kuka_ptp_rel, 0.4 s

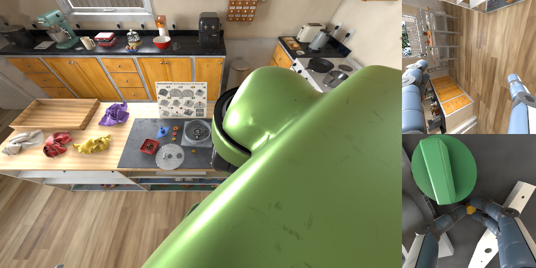R joints 69 12 74 38 -90 85, 299 -624 27, -4 -2 -100, -91 -42 4, 5, tips 0 -12 144, 12 11 146, -12 10 146. L joints 30 -17 140 0 -107 0, 408 407 267, 71 41 -57, -49 -28 -82, 126, tips 0 75 145, 12 -74 147, -12 -74 147. Torso joints 768. Base. Head -54 56. Camera 74 -59 922, 33 -45 -83, -81 -59 0

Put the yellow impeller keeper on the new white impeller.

R: PTP_REL {A1 -0.63, A2 -0.60, A3 6.49, A4 0.08, A5 -4.80, A6 3.53}
R: GRIP(0.0)
